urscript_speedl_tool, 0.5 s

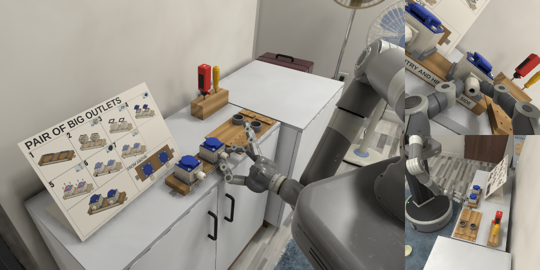R 79 622 741, -75 -1 66, 52 -61 59, 22, tips 0 -25 176, 30 124 157, 0 20 178, -30 125 157. Base. Camera 674, 0 58 81, 100 1 0

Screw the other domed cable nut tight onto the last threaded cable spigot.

speedl(in_tool([0.000, -0.001, 0.000, -0.09, -0.03, 0.88]), a=5)
rq_move(215)
set_thumb([0.000, -0.008, 0.001])
set_index([0.000, 0.003, -0.001])
set_middle([0.000, 0.013, 0.003])
set_ring([0.000, 0.001, 0.000])
set_base([0.000, 0.000, 0.000])
